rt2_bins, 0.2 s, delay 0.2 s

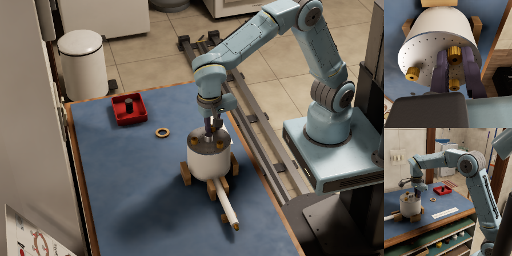R 531 181 1035, 0 0 -100, -98 -18 -1, 16. Camera 911 1550 2172, -18 -76 -62, -97 26 -3

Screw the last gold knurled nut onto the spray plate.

0 127 126 128 129 129 45 255
